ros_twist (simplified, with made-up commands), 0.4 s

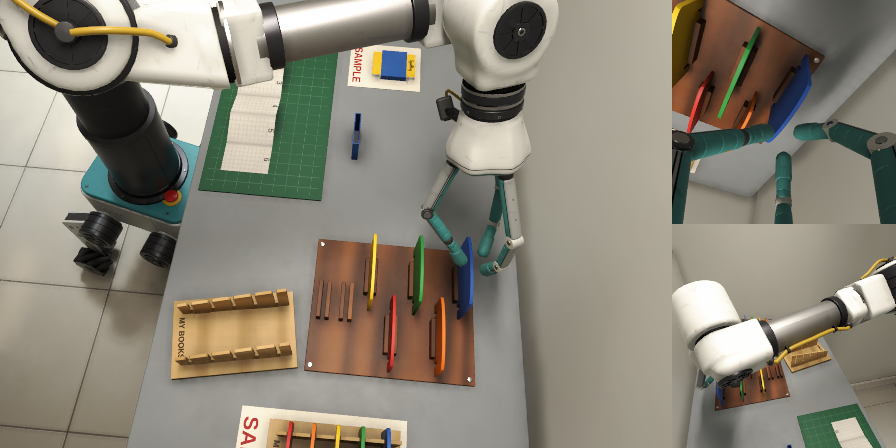R 746 -218 108, 25 -35 -90, 95 26 17, 22, tips 0 -18 199, 15 9 199, -15 8 199. Base. Camera 649 -512 698, -13 42 -90, 94 33 2

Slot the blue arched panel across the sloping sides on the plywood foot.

twist: {linear: {x: 0.001, y: 0.000, z: -0.001}, angular: {x: 0.00, y: 0.00, z: 0.00}}
gripper: {position: 0.022}
thumb: {thumb_x: 0.000, thumb_y: 0.000, thumb_z: 0.000}
index: {index_x: 0.000, index_y: 0.000, index_z: 0.000}
middle: {middle_x: 0.000, middle_y: 0.000, middle_z: 0.000}
cmd_vel: {linear: {x: 0.000, y: 0.000}, angular: {z: 0.000}}
